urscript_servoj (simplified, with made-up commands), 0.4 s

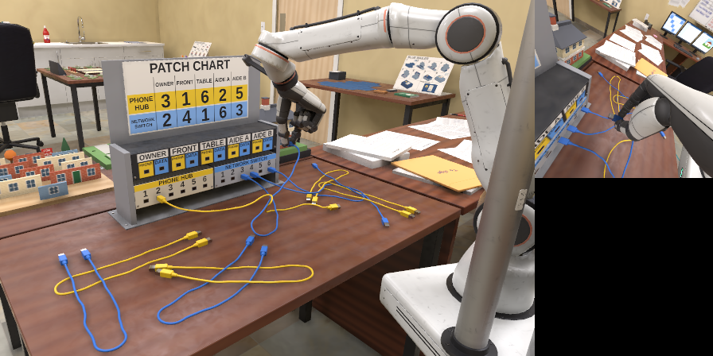R joints -43 16 87 -69 100 89, 573 279 196, 17 8 -98, 40 -92 -1, 0, tips 21 50 176, 23 79 178, 9 64 89, -14 61 79, -31 59 72. Torso joints 330. Base. Camera -505 655 508, 90 -26 -36, -27 -96 2
servoj([-0.7529, 0.2729, 1.5178, -1.2030, 1.7483, 1.5586])
rq_move(255)
set_thumb([0.021, 0.050, 0.176])
set_index([0.023, 0.079, 0.178])
set_middle([0.009, 0.064, 0.089])
set_ring([-0.014, 0.061, 0.079])
set_little([-0.031, 0.059, 0.072])
set_torso([0.330])
set_base([0.000, 0.000, 0.0000])

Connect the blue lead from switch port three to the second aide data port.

servoj([-0.7063, 0.2868, 1.5472, -1.1886, 1.6546, 1.5782])
set_thumb([0.027, 0.089, 0.159])
set_index([0.031, 0.042, 0.159])
set_middle([0.009, 0.064, 0.088])
set_ring([-0.015, 0.061, 0.079])
set_little([-0.030, 0.059, 0.073])
set_base([0.000, 0.000, 0.0002])
